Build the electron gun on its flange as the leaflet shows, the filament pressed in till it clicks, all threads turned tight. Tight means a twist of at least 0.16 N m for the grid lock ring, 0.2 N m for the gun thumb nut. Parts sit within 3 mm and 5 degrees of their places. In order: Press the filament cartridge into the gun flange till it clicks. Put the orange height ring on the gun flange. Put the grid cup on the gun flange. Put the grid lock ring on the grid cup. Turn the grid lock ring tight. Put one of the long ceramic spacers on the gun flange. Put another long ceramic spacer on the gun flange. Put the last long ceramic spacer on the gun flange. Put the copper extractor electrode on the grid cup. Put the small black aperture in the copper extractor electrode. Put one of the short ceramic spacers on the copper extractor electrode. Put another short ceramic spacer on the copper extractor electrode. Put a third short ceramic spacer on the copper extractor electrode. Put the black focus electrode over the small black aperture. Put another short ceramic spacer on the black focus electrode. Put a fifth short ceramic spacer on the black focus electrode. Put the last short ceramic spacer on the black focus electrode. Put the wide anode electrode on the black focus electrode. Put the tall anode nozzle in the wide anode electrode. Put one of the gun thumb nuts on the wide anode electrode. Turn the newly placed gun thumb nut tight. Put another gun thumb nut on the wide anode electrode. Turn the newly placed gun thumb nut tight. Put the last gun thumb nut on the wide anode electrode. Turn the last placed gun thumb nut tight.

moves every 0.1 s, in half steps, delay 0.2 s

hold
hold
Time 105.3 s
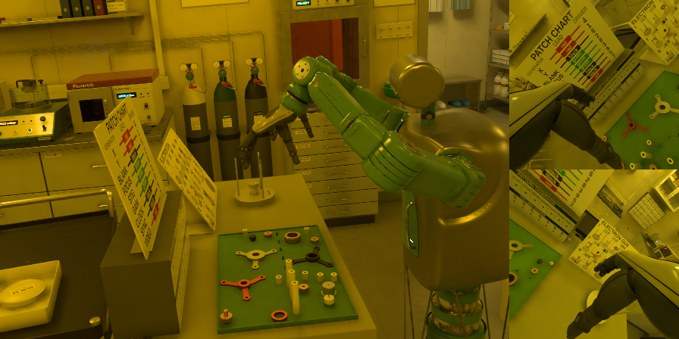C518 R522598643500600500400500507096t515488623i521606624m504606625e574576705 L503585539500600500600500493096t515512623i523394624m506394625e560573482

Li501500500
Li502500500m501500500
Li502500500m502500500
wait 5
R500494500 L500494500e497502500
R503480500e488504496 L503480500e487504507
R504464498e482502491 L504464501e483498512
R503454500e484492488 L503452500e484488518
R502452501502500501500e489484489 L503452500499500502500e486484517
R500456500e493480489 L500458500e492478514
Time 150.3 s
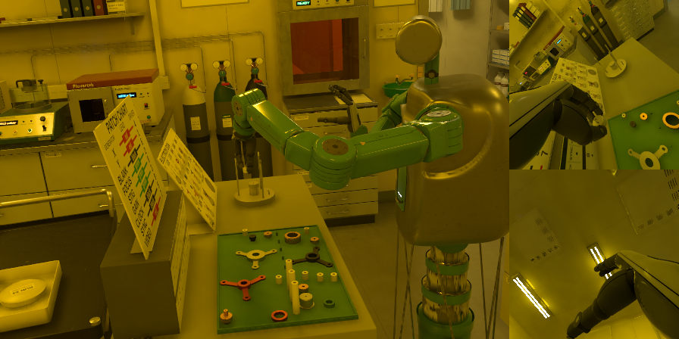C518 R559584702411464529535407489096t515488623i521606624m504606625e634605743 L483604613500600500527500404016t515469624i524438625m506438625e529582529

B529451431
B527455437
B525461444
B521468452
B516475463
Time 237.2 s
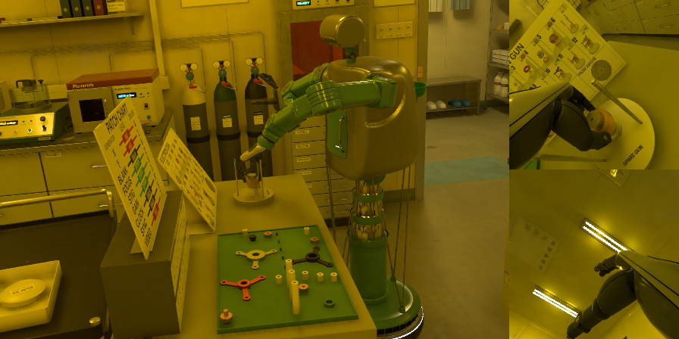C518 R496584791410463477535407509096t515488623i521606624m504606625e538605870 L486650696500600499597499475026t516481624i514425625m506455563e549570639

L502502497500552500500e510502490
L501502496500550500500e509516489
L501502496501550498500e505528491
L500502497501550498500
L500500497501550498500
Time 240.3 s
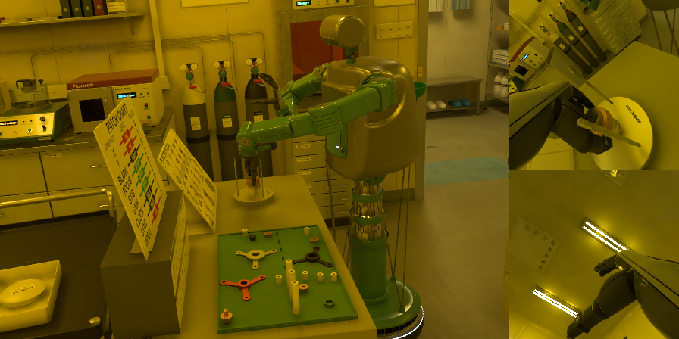C518 R496584791410463477535407509096t515488623i521606624m504606625e538605870 L486651696500600498535498406036t514488624i515418626m506456572e551582637

L500500500502448501500t501500500m500500501e503450500
L500500500502450501500
L502500501500450500500
L502500501500450500500
L500500500500450500500
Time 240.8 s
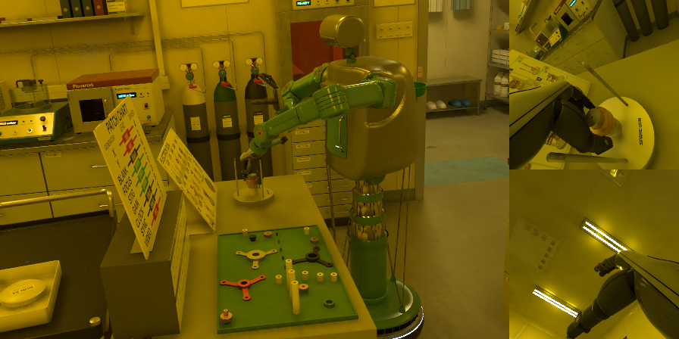C518 R497584791410463477535407509096t515488623i521606624m504606625e538605870 L486650696500600499578499438036t515488624i515418626m506456574e552571636

L498500499500446500500
L498500499500430500500
L499498502502412501500e473522525
L499498502500402503500
L499500502499400502500e451516556
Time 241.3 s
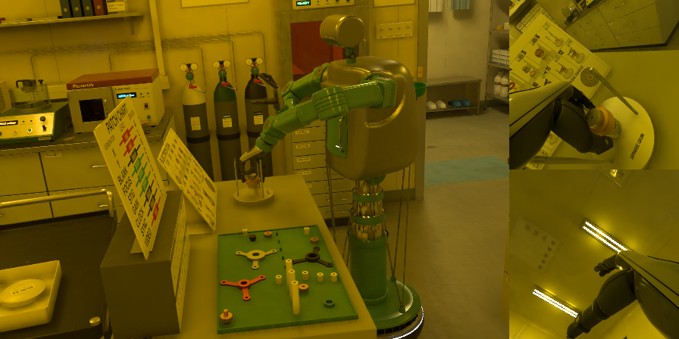C518 R497584791410463477535407509096t515488623i521606624m504606625e538605870 L487650696501600500600499498036t515488624i515418626m506456574e549576638

L500500500498398499500
L500500500498402499500e450516573
L502502501498422499500e462504562
L502500501498448499500
L502500501498474499500
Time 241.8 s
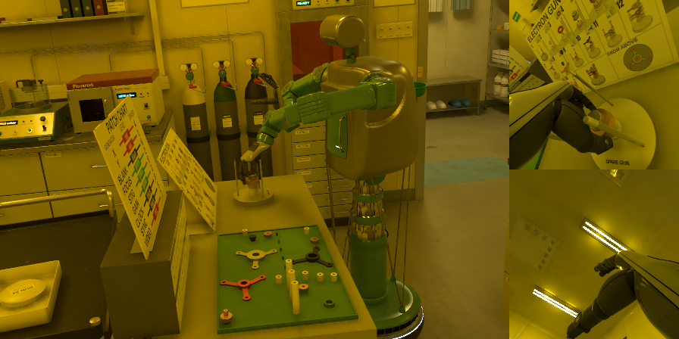C518 R497584791410463477535407509096t515488623i521606624m504606625e538605870 L486650696500600500571500570036t515488624i515418626m506456574e538579654

hold
L500502500500498500500
hold
hold
L499498502t500498500i500502500
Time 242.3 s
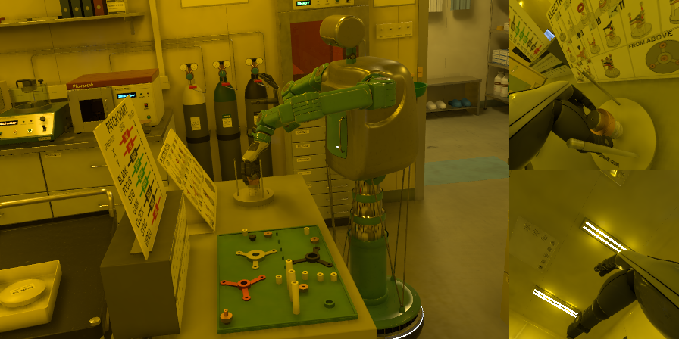C518 R497584791410463477535407509096t515488623i521606624m504606625e538605870 L486650696500600500557500582036t515488624i515418626m506456574e536580657

Lt500495500i500505500
L499498502
Lt500496500i500505500
Lt500496500i500506500
L500500500500504500500i500506500
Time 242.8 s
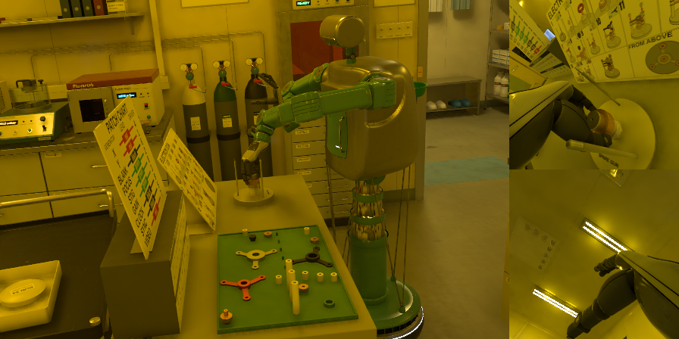C518 R497584791410463477535407509096t515488623i521606624m504606625e538605870 L486650696500600500558500582030t515484624i515423626m506456574e536580657

L500500500500516500500t500499500i500502500
L500502500500534500500t500493499i501508498m500500499
L500502500500562500500t501486498i502515497m500500497e524482460
L500500500500586500500t500482497i502519496
L500500500500598500500m500500497
